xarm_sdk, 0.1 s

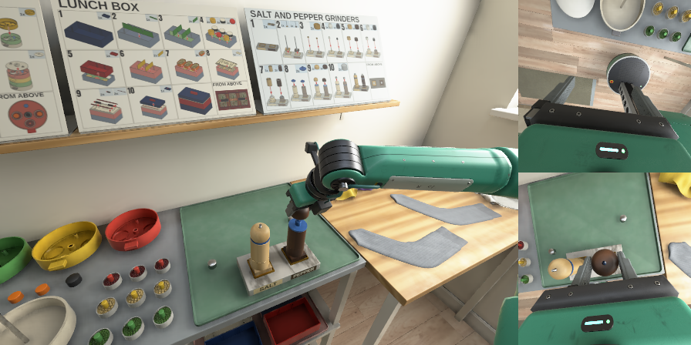R 502 -293 205, 50 0 -87, 0 -100 0, 48. L 335 382 336, 0 0 -100, 0 -100 0, 110. Base. Head -22 30. Camera 137 -33 567, 80 -32 -50, -37 -93 0
right.set_servo_cartesian([501.9, -293.4, 205.0, -179.8, -29.8, 0.0])
right.set_gripper_position(373)
left.set_servo_cartesian([335.4, 382.4, 335.7, 179.9, 0.2, 0.1])
left.set_gripper_position(850)
base.move(0.0, 0.0, 0.0)
head.move(-21.9, 30.0)

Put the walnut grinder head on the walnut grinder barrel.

right.set_servo_cartesian([501.8, -294.0, 194.7, -179.8, -29.9, 0.0])
right.set_gripper_position(298)
left.set_servo_cartesian([335.3, 382.3, 335.7, 180.0, 0.2, 0.1])
base.move(0.0, -0.1, 0.0)
head.move(-21.9, 30.1)
